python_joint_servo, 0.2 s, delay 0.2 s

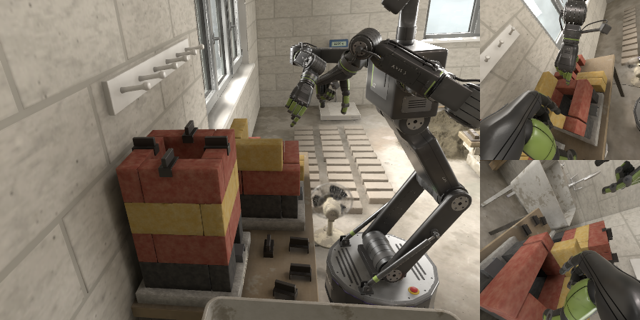R joints 92 21 -88 115 55 -62 15, 443 74 342, 47 -7 -88, 20 98 2, 44, tips 15 7 125, 15 87 126, 6 43 74, -10 40 66, -21 39 60. L joints 101 84 -69 116 118 -82 -18, 361 303 460, 1 0 -100, -56 83 -1, 44, tips 15 -6 124, 15 -87 126, 6 -43 74, -10 -40 66, -21 -39 60. Torso joints 459. Base. Camera 658 1339 813, 0 -90 -44, -100 4 -7
right.servo_j([1.602, 0.362, -1.530, 2.006, 0.966, -1.081, 0.266])
right.gripper.move(0.044)
right.move_thumb(0.015, 0.007, 0.125)
right.move_index(0.015, 0.087, 0.126)
right.move_middle(0.006, 0.043, 0.074)
right.move_ring(-0.010, 0.040, 0.066)
right.move_little(-0.021, 0.039, 0.060)
left.servo_j([1.767, 1.459, -1.212, 2.018, 2.052, -1.426, -0.309])
left.gripper.move(0.044)
left.move_thumb(0.015, -0.006, 0.124)
left.move_index(0.015, -0.087, 0.126)
left.move_middle(0.006, -0.043, 0.074)
left.move_ring(-0.010, -0.040, 0.066)
left.move_little(-0.021, -0.039, 0.060)
torso.move(0.459)
base.move(0.000, 0.000, 0.000)

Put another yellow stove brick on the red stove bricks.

right.servo_j([1.497, 0.632, -1.589, 2.230, 0.940, -1.004, 0.270])
right.move_thumb(0.015, 0.006, 0.124)
right.move_ring(-0.010, 0.041, 0.065)
left.servo_j([1.765, 1.460, -1.213, 2.018, 2.052, -1.425, -0.312])
left.move_thumb(0.015, -0.006, 0.125)
left.move_index(0.016, -0.087, 0.126)
